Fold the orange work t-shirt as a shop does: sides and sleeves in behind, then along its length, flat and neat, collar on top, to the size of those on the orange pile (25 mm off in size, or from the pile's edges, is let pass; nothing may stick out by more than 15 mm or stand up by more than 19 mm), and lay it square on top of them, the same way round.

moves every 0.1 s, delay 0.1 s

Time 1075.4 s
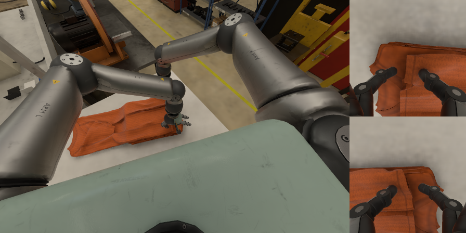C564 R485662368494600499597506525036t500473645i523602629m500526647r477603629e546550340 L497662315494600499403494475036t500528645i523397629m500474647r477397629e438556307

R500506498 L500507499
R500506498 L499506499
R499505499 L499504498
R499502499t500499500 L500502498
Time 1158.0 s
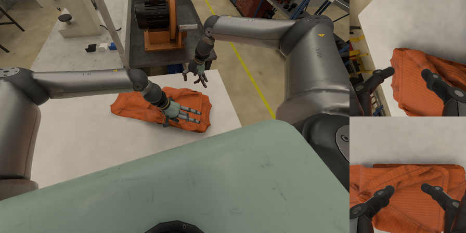C564 R528641382485599504597516481045t500468645i523601630m500531647r477599632e592548333 L510641314553584487418554520045t500533645i523397629m500470647r477397629e405558298

R498504498501497497500 L503503504502504506500
R498504498501497496500 L503504504502504506500
R497504498500497496500 L503504504503504507500
R497505499500496496500 L503505504503504508500
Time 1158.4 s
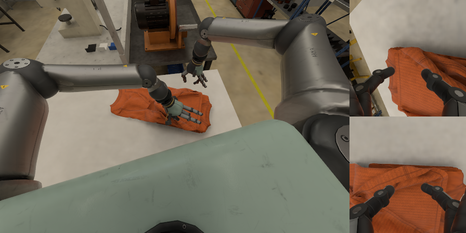C564 R527644382490599503598510486045t500468645i523601630m500531647r477599632e587548335 L511643317543590487415544527045t500533645i523397629m500470647r477397629e414554303

R497506498501496496500 L504506503503504507500
R498507499501496496500 L504506503503504507500
R497507498500496496500 L503507503503505508500
R497507498500496496500 L503508501503505508500
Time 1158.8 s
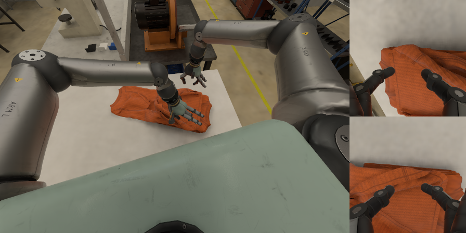C564 R526647382495600503599505491045t500468645i523601630m500531647r477599632e584549336 L513646319533594489413535534045t500533645i523397629m500470647r477397629e422552305

R497508499501496496500 L504508500503504508500
R497508499501496496500 L503508499503504508500
R496508498501496496500 L503508498503505507500
R497508499501496495500 L504509498503506506500
